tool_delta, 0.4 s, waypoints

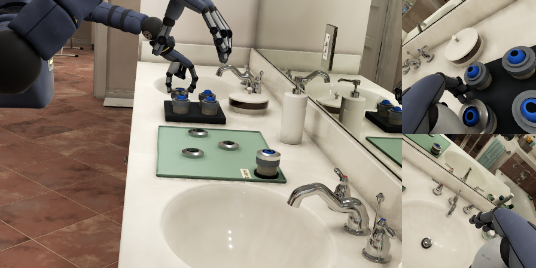R -7 162 1024, 0 100 0, 100 0 -1, 96, tips 15 -12 123, 21 106 124, 4 106 125, -13 107 122, -28 104 102. L -35 419 1861, 0 100 0, -89 0 -46, 60, tips 15 -7 124, 24 -82 125, 6 -83 125, -10 -42 58, -22 -42 52. Base. Camera 497, 2 29 96, 100 -8 0

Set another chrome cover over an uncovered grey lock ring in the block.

R500500500500500499500 L549514470500500498499t500498500i500498500m500499500r500501506l501502505 B500500500
